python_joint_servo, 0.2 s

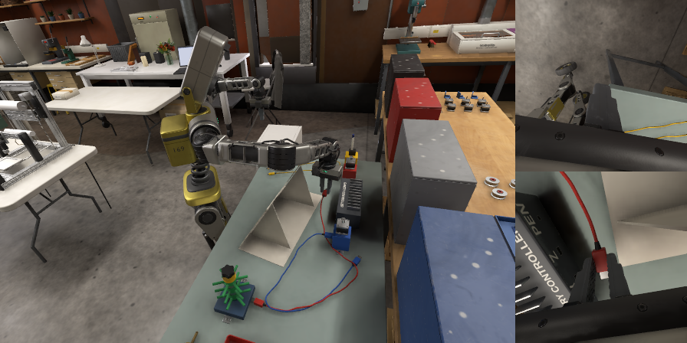R joints 98 45 -116 85 98 -75 -10, 491 -287 960, -5 -5 -100, -72 69 0, 17. L joints 88 74 -81 116 92 -97 -82, 379 329 1062, 0 1 -100, 84 -55 0, 0. Torso joints 484. Base. Camera 73 -1121 1719, 13 81 -57, 97 -23 -10
right.servo_j([1.719, 0.792, -2.030, 1.475, 1.704, -1.303, -0.172])
right.gripper.move(0.017)
left.servo_j([1.530, 1.292, -1.407, 2.016, 1.607, -1.688, -1.425])
left.gripper.move(0.000)
torso.move(0.484)
base.move(0.000, 0.000, 0.000)

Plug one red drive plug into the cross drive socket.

right.servo_j([1.664, 0.595, -1.987, 1.267, 1.750, -1.337, -0.050])
right.gripper.move(0.000)
left.servo_j([1.529, 1.293, -1.407, 2.016, 1.607, -1.687, -1.426])
